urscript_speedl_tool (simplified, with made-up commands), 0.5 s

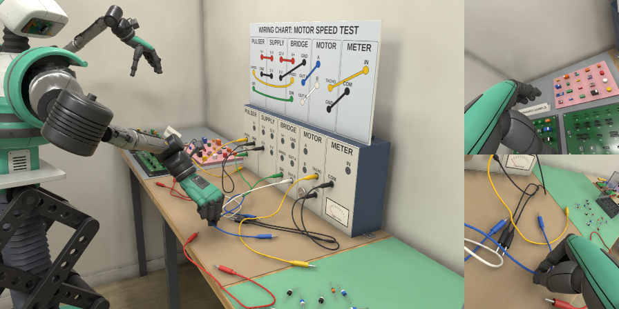R -57 483 921, 6 99 8, 84 0 -54, 0, tips 14 43 125, 17 52 126, 7 45 63, -10 43 56, -22 42 51. L -320 157 1490, 0 100 0, -70 0 -71, 96, tips 15 12 123, 21 -106 124, 4 -106 125, -13 -107 122, -28 -104 102. Base. Camera 510, 0 31 95, 100 1 0

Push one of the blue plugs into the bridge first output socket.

right: speedl(in_tool([0.001, 0.001, 0.015, 0.00, 0.00, 0.00]), a=5)
right: rq_move(255)
right: set_thumb([-0.004, -0.054, 0.018])
right: set_index([-0.009, 0.050, 0.020])
right: set_middle([0.000, -0.003, 0.014])
right: set_ring([0.000, -0.004, 0.015])
right: set_little([-0.001, -0.002, 0.006])
left: speedl(in_tool([0.000, 0.000, 0.000, 0.00, 0.00, 0.00]), a=5)
left: rq_move(0)
left: set_thumb([0.000, 0.000, 0.000])
left: set_index([0.000, 0.000, 0.000])
left: set_middle([0.000, 0.000, 0.000])
left: set_ring([0.000, 0.000, 0.000])
left: set_little([0.000, 0.000, 0.000])
set_base([0.000, 0.000, 0.000])
